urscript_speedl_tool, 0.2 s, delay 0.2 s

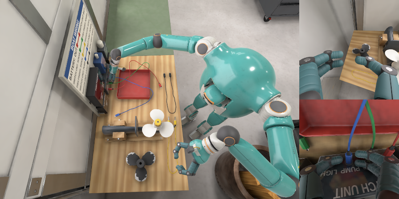R -300 1022 631, -33 93 -14, 6 -13 -99, 26, tips 0 -23 129, 12 21 130, -12 20 130. L 100 707 26, -69 63 -34, -24 25 94, 25, tips 0 22 129, 12 -21 130, -12 -21 130. Base. Camera 1063, -1 92 40, 100 1 0

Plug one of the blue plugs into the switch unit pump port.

speedl(in_tool([0.046, 0.017, -0.075, 0.00, 0.00, 0.00]), a=5) # right
rq_move(197) # right
set_thumb([0.000, 0.000, 0.000]) # right
set_index([0.000, 0.000, 0.000]) # right
set_middle([0.000, 0.000, 0.000]) # right
speedl(in_tool([0.000, 0.000, 0.000, 0.00, 0.00, 0.00]), a=5) # left
rq_move(203) # left
set_thumb([0.000, 0.000, 0.000]) # left
set_index([0.000, 0.000, 0.000]) # left
set_middle([0.000, 0.000, 0.000]) # left
set_base([0.000, 0.000, 0.00])
